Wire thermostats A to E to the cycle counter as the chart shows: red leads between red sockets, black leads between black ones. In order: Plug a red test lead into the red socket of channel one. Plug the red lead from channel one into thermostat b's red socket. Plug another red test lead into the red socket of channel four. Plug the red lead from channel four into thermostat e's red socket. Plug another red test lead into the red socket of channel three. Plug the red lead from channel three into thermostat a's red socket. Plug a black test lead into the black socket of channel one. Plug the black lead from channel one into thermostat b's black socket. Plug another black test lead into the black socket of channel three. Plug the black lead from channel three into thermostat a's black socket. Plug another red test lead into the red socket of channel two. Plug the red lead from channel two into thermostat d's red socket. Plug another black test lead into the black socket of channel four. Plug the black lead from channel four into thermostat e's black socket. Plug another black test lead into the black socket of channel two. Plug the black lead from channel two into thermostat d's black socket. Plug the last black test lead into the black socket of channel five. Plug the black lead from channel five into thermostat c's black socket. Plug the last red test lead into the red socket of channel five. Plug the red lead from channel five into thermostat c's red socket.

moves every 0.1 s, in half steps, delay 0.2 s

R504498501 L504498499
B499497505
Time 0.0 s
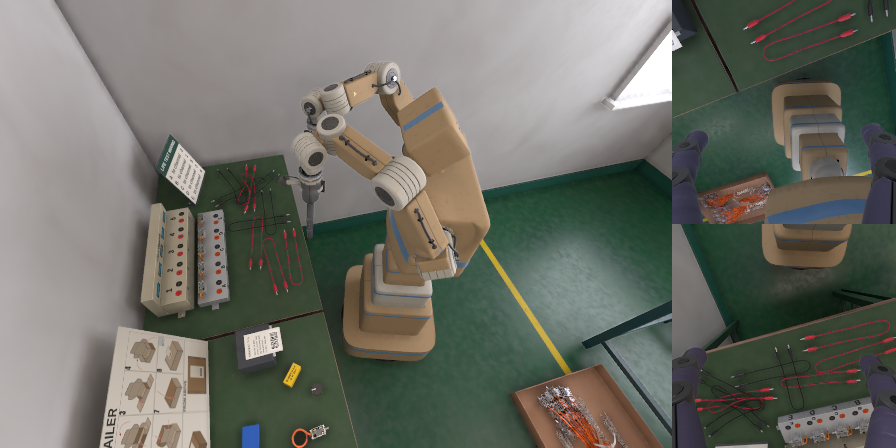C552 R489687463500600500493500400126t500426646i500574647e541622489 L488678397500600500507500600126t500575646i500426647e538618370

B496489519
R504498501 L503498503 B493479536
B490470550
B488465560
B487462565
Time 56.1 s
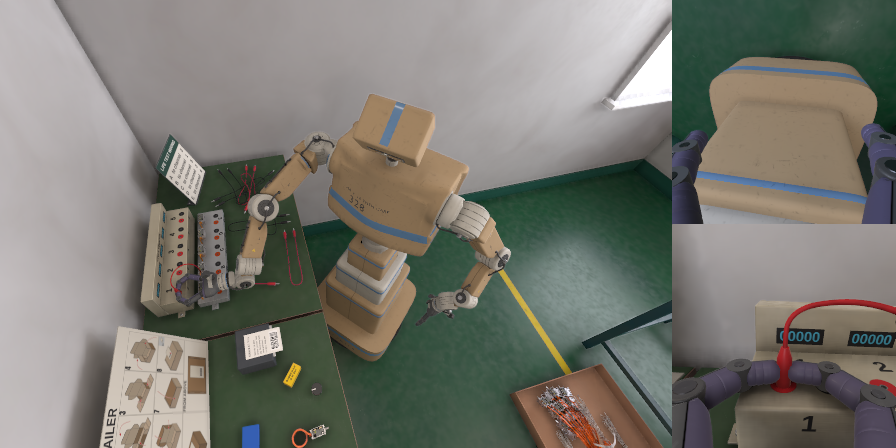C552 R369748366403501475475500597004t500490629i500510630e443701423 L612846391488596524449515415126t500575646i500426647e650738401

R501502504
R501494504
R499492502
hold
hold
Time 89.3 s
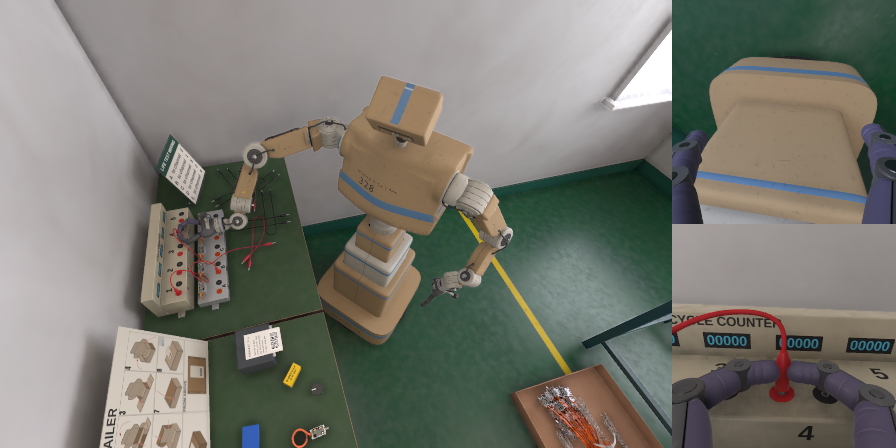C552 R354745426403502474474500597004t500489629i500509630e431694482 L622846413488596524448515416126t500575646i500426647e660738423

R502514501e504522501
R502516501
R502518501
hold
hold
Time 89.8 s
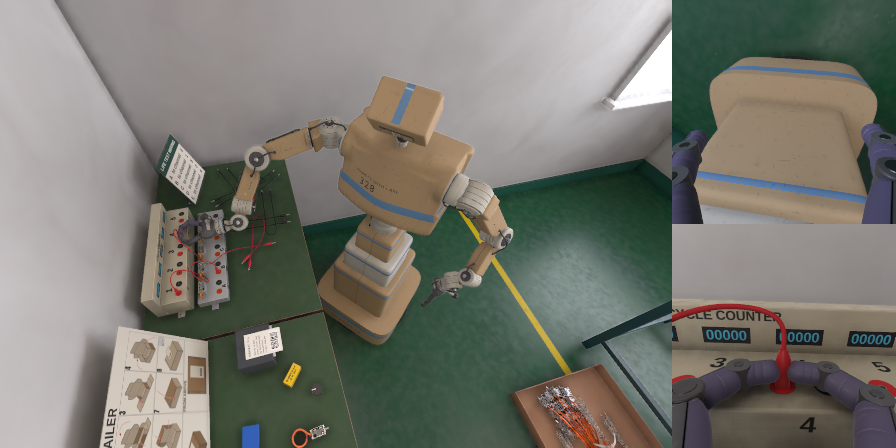C552 R354747426403501475475501597004t500489629i500510630e432698481 L622846414488596524448515416126t500575646i500426647e660738423

hold
R502502501
R502494501
R502492501
hold
hold
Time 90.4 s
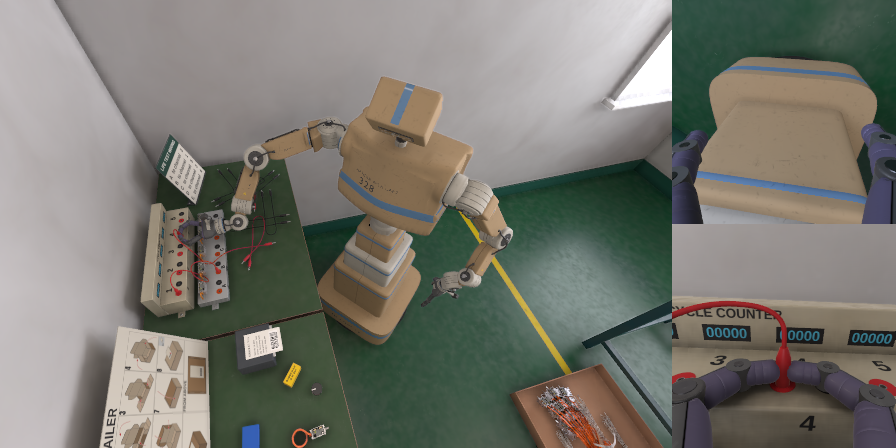C552 R354747426403502474474500597004t500489629i500510630e431697482 L622846413488596524449515416126t500575646i500426647e660738423

Rt500507496i500487492
Rt500501500i500499500
Rt500498500i500502500
Rt500496500i500504500
Rt500492501i500508500
Rt500492500i500508499
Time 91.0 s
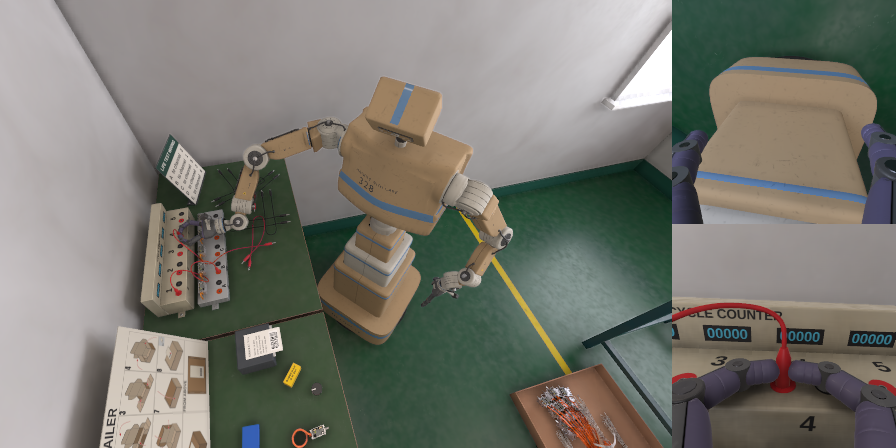C552 R354747425403502474474500597007t500488630i500511631e431696482 L622846413488596524448515416126t500575646i500426647e660738423

R501498503t500496500i500506500
Ri500502500
Rt500501500
hold
hold
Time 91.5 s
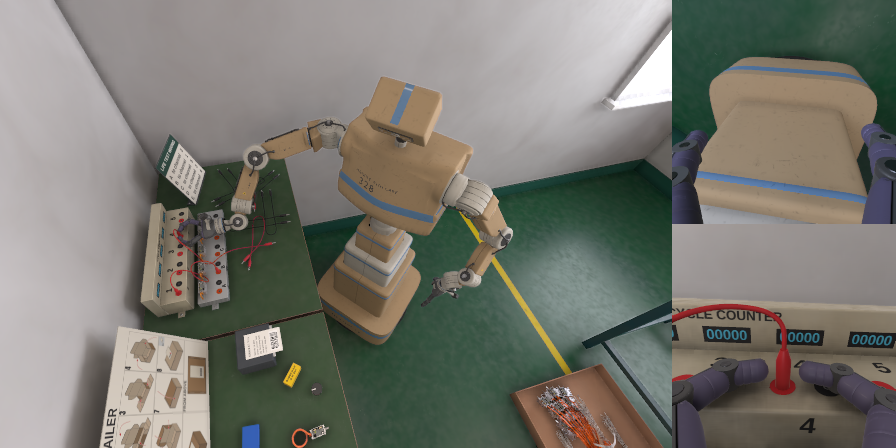C552 R354747426403502474474500597023t500480630i500519630e431696482 L622846413488596524448515416126t500575646i500426647e660738423

hold
R513492504501500498500
R533486509503500492500
R547480511506500481500
R553478511509502472500
R553476507511500468500
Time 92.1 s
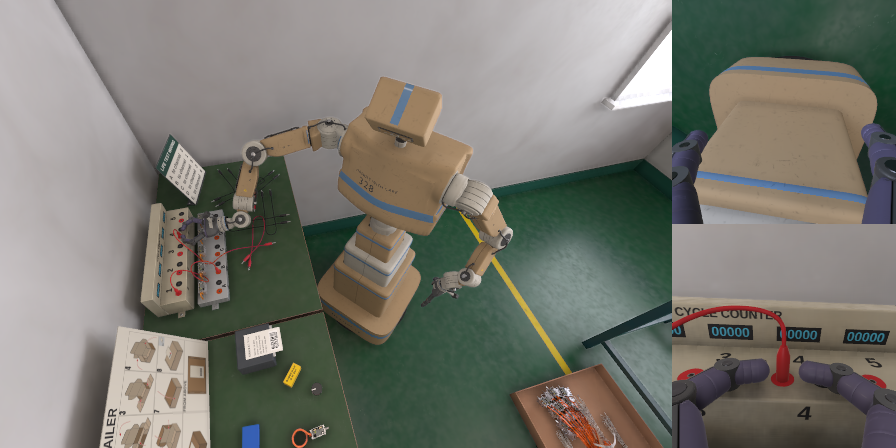C552 R358746427404507474474500597022t500481630i500519630e430693484 L622846413488596524448515416126t500575646i500426647e660738423

R547476503511498466500
R542478501512498464500
R537478502512500464500
R534480505513500466500
R536484506514500465500
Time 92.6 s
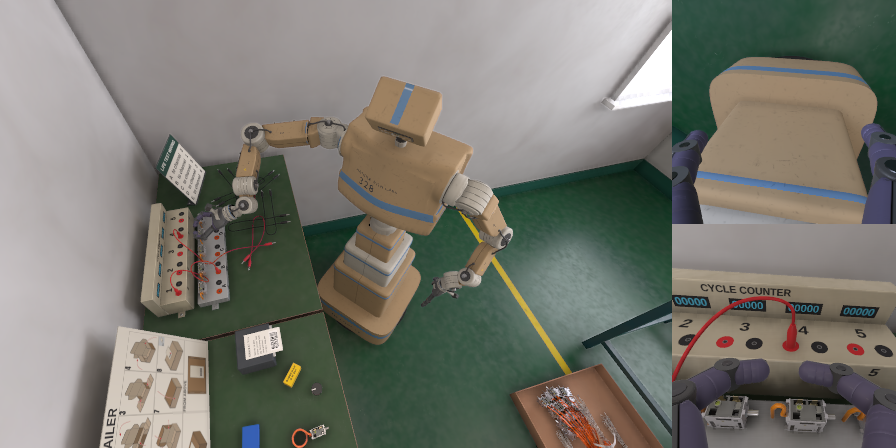C552 R371741428411539476473498596022t500481630i500519630e428690501 L622846414488596524449515416126t500575646i500426647e660738423

R539488502513500462500
R542492501513500462500e499470453
R542492499514498463500e498434455
R542492501516498465500e497418463
R543494504514500465500e502424467
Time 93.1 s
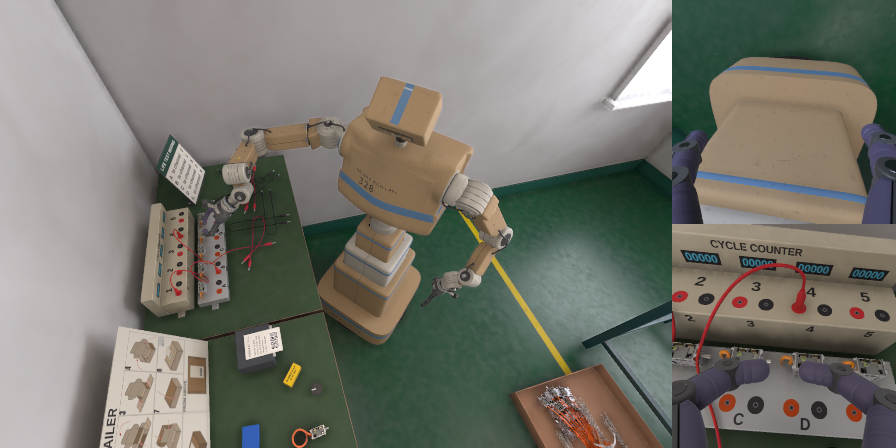C552 R381739428429567480470496595022t500481630i500519630e428690495 L622846413488596524448515416126t500575646i500426647e660738423

R546496502514498465500e508436471
R548498501514496465500e509450467
R551500500514494463500e510460470
R555504499514494465500e511468468
R561508499514492465500e513468468
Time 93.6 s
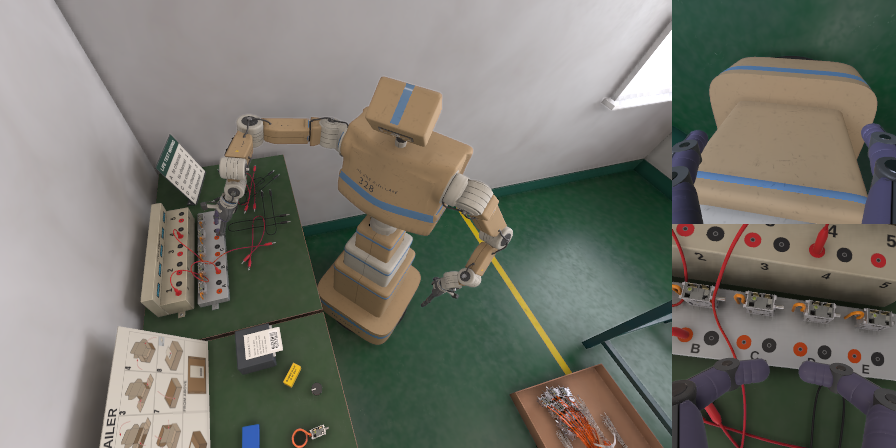C552 R394740428454588489466494594022t500481630i500519630e429672488 L622846413488596524448515416126t500575646i500426647e660738423

R566512499512490464500e512474470
R570518498511490466500e512482470
R577528498511488468500e512486470
R587538497510484470500e511490472
R582542500508482475500e508498475
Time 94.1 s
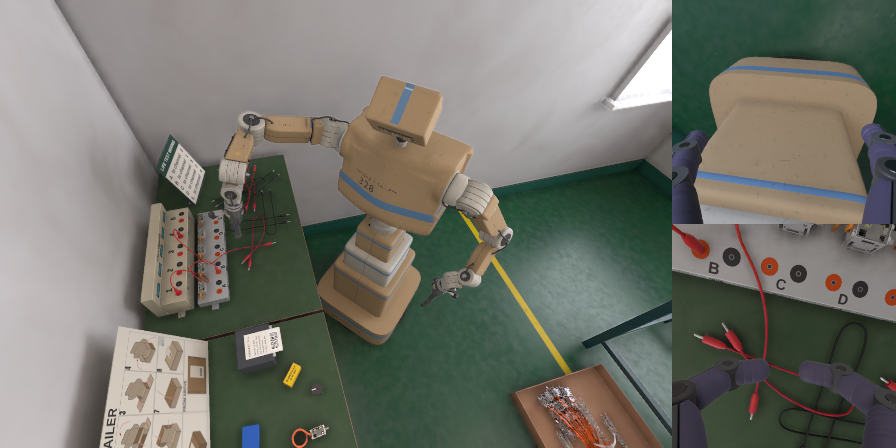C552 R412745428485599498456496590022t500481630i500519630e432664480 L622846414488596524448515416126t500575646i500426647e660738423

R573546501506484481500e504508480
R554544503502488486500e500518487
R531538502501492492500
R514524502499496496500
R506510502
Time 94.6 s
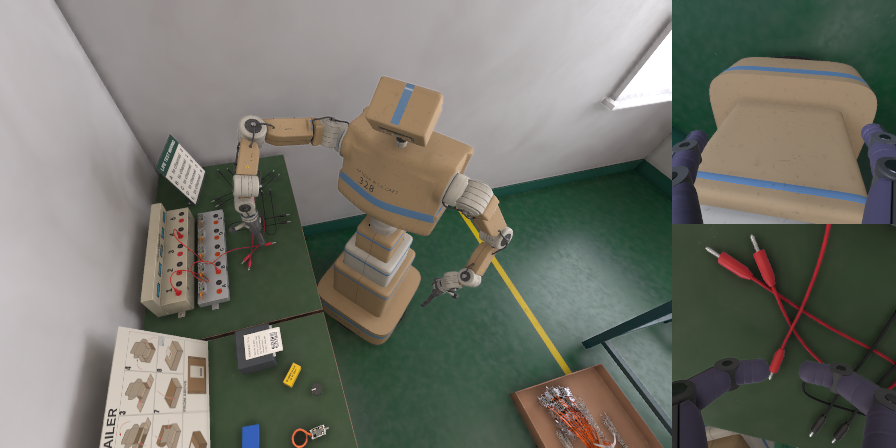C552 R431757427503600503444499583022t500481630i500519630e434665475 L622846413488596524448515416126t500575646i500426647e660738423

hold
hold
hold
B502503496
B508512484
B517525468
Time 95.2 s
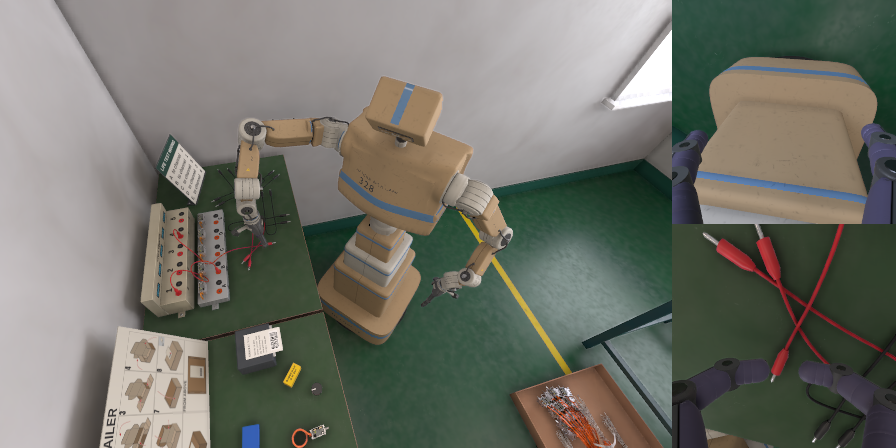C552 R432759427504600503443500582022t500481630i500519630e433667474 L622846413488596524448515416126t500575646i500426647e660738423

B525536452
B530543443
B533545439
B532543441
B527539448
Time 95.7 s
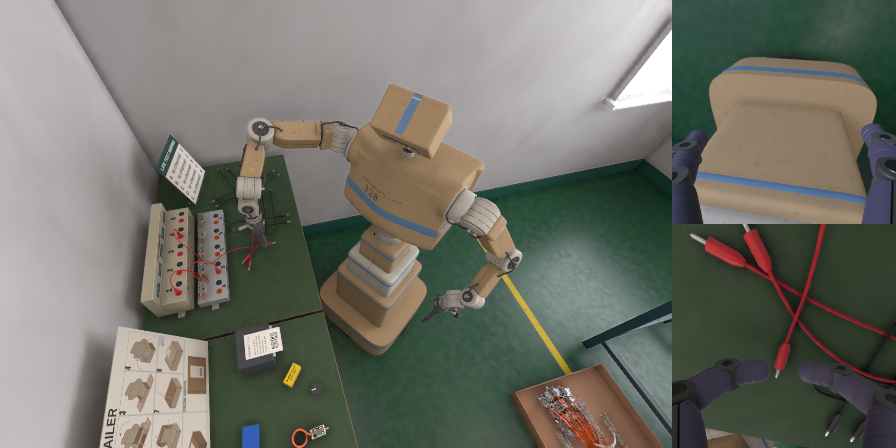C552 R434759428504600502455500589022t500481630i500519630e441667474 L620846389492596525438515423126t500575646i500426647e659738394

B520529462
B512518477
hold
hold
hold
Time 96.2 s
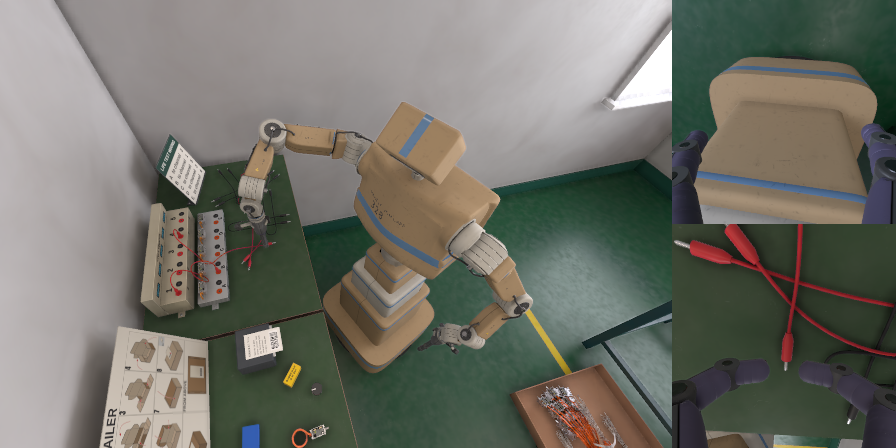C552 R436759429505600502470500595022t500481630i500519630e451667474 L614846359496596527426515435126t500575646i500426647e653738358

hold
hold
hold
hold
R504522506500502500500
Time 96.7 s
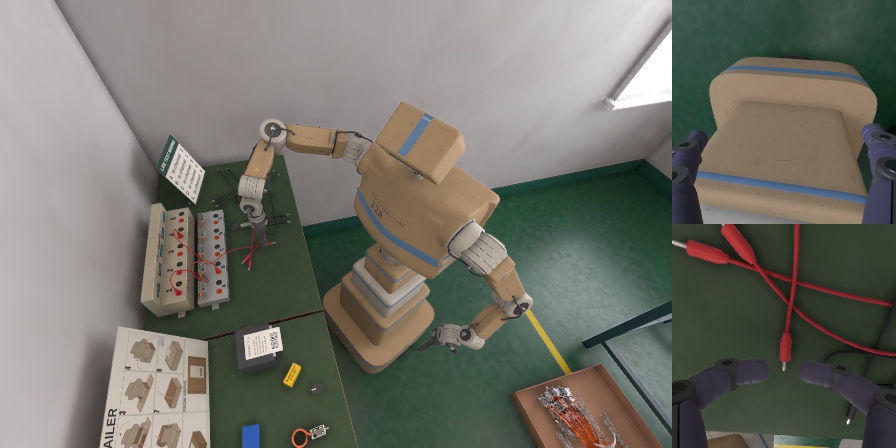C552 R436759429505600501470500595022t500481630i500519630e451667474 L614846359496596526426515435126t500575646i500426647e653738358

R506546508500504500500
R506550508500504500500
R503540503
R502530501
R502518501
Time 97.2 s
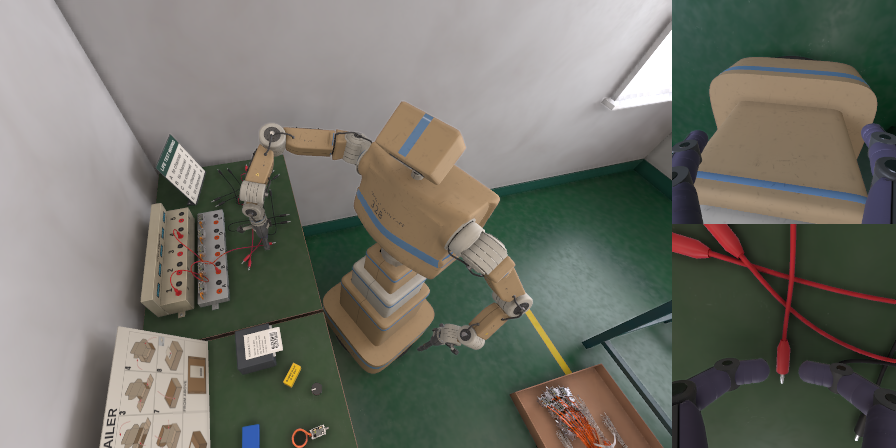C552 R437767430505600502472500596022t500481630i500519630e451671473 L614846359496596526426515435126t500575646i500426647e653738358

R502508501
hold
hold
R502502501t500504501i500496501
hold
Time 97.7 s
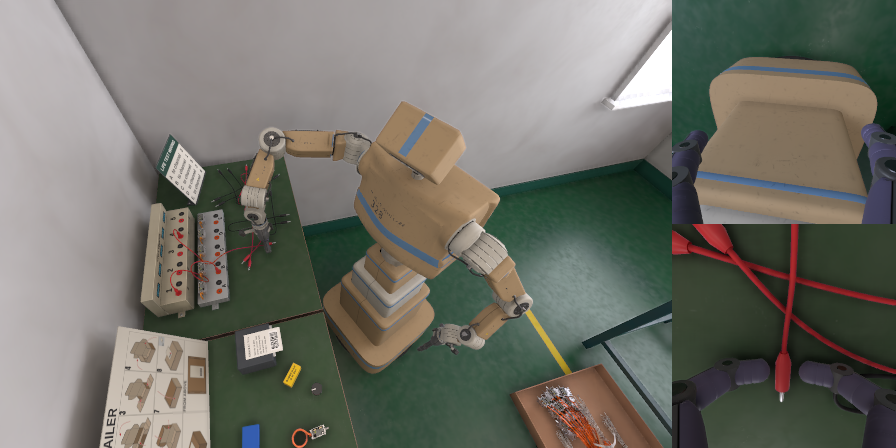C552 R437772430505600502472500596022t500481629i500519630e450674473 L614846359496596526426515435126t500575646i500426647e653738358

hold
Rt500503500i500495500
R501504504t500503500
Ri500495500
Rt500503501i500496501
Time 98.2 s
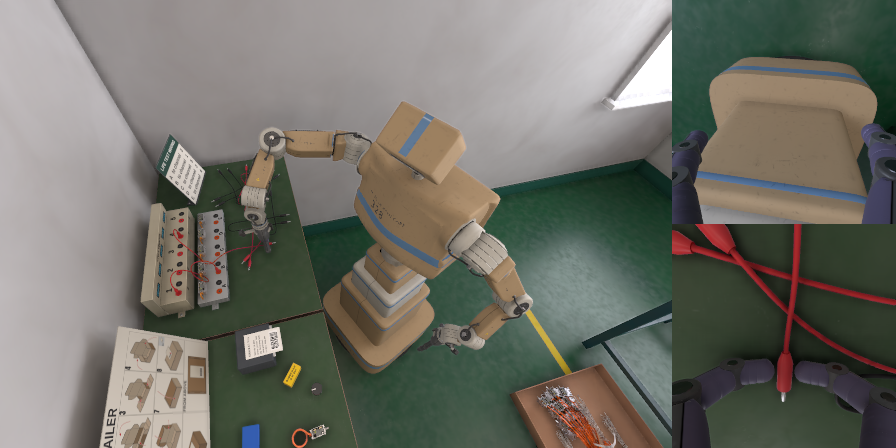C552 R437772430505600501472500596014t500485630i500515630e450674473 L614846359496596526426515435126t500575646i500426647e653738358

R501502503t500503501i500496501
R501494503i500501501
R501484504t500499500i500498499
R497464503501502504500t500501498i500495497
R497450503501504509500t500503497i500491495
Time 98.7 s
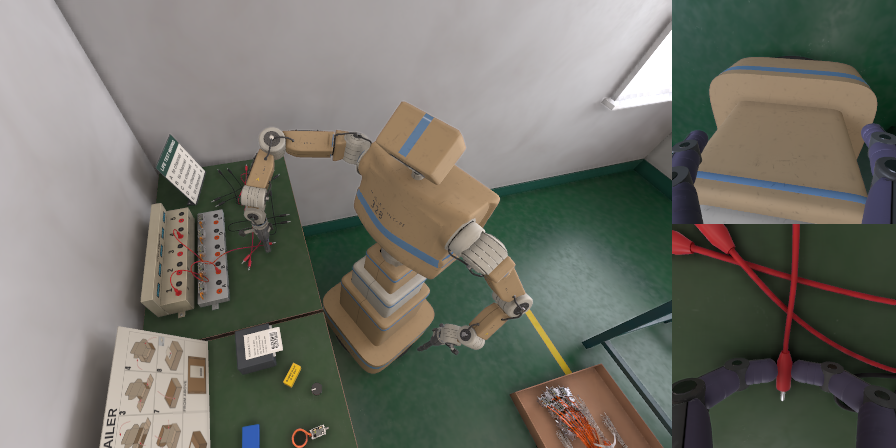C552 R437771430505600502472500596009t500488631i500513631e450674473 L614846359496596526426515435126t500575646i500426647e653738358

R499464504i500493496
R499484502t500505498i500493497
R500496500500500500500
hold
Ri500493497
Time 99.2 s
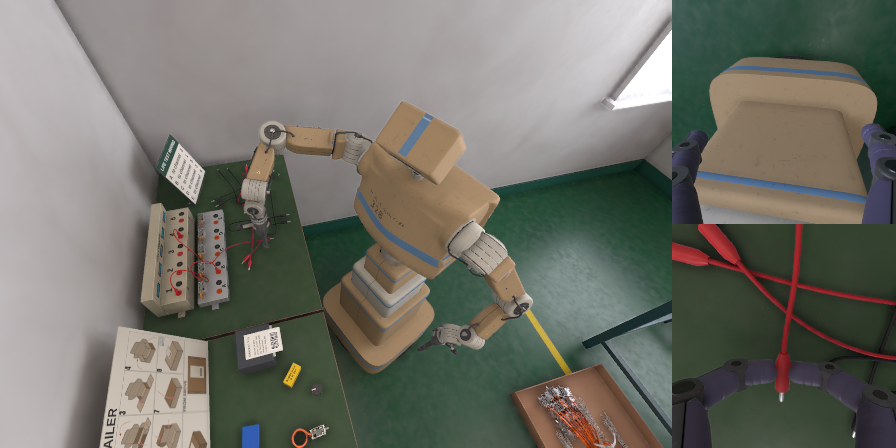C552 R436764431501600502474498597007t500487629i500511629e451670475 L614846359496596526426515435126t500575646i500426647e653738358

R499492502501500503500t500507496i500489494
R492478506501502511500t500512493i500482489
R482466511502504520500t500515490i500478485
R467460517503508528500
R458462520503510535500t500515490i500478485
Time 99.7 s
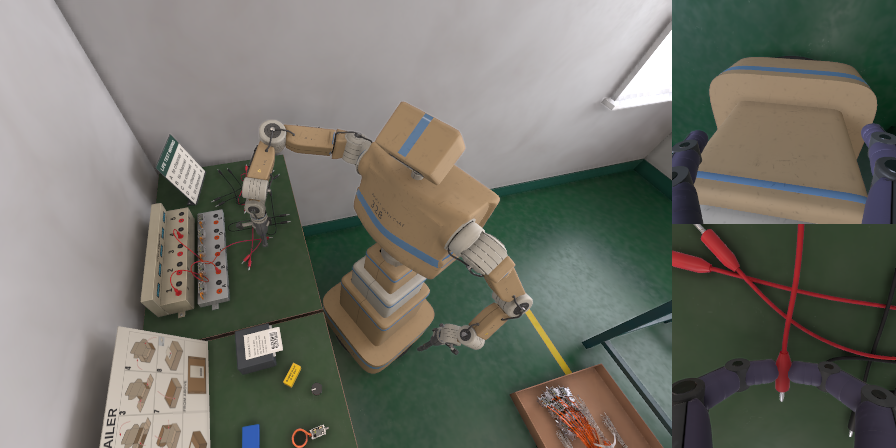C552 R434761431496600502475496597005t500488629i500510629e451668475 L614846359496596526426515435126t500575646i500426647e653738358

R455466521503510537500
R453468520502510539500
R453470522504510539500
R453470522502508539500
R453472520500508538500e503490492
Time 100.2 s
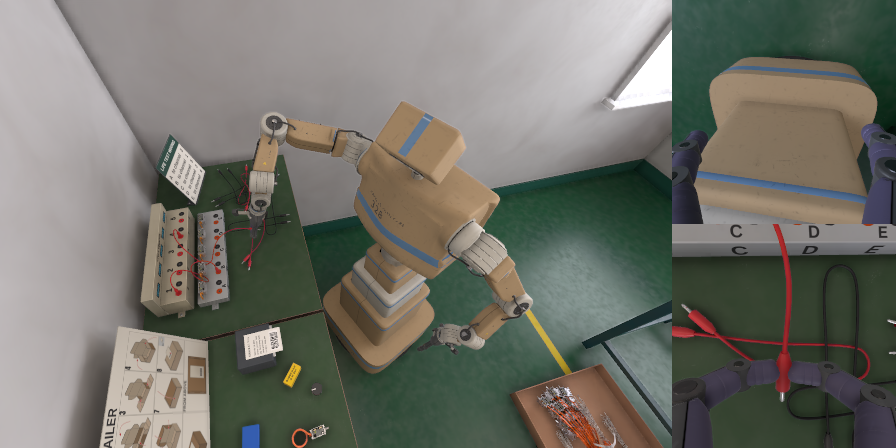C552 R421752437464593507487488598005t500489629i500510629e452663478 L614846359496596526426515435126t500575646i500426647e653738358

R455474521500508538500
R455474521500508538500
R457474522500508538500
R455474521500508538500
R456476519498506539500
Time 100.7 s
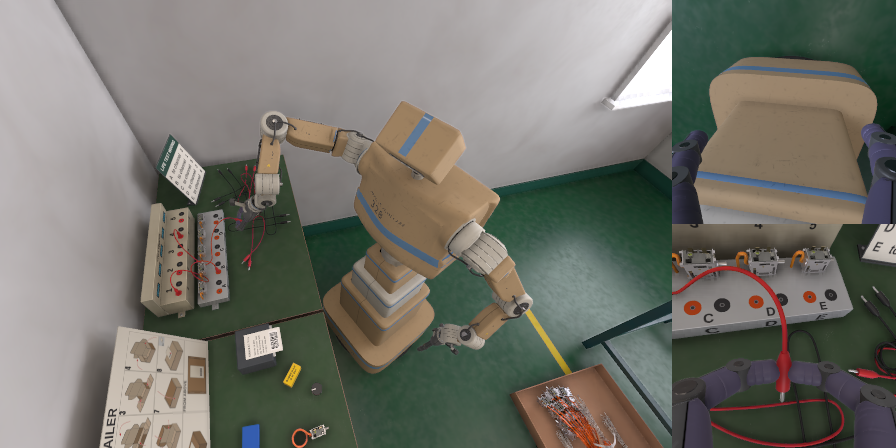C552 R407745442435575511499485599005t500489629i500510629e452662478 L614846359496596526426515435126t500575646i500426647e653738358

R456478519498506539500
R457480522498506539500
R455482523498504539500
R455486521496504539500
R455492523495504540500
